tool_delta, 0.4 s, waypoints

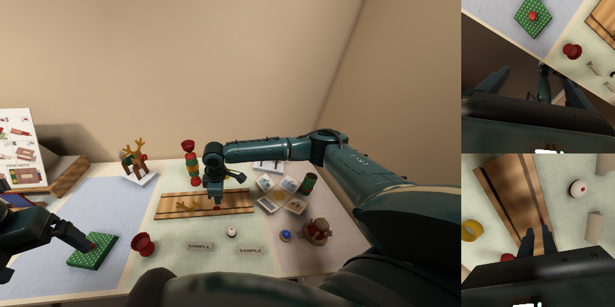R -47 490 340, 0 100 -1, -1 -1 -100, 17. L -351 342 100, 0 100 0, 92 0 40, 110. Base. Head -24 39. Camera 560, 0 63 78, 100 0 0

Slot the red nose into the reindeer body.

R491512514500500491500 L500501500 B499500500 E500500
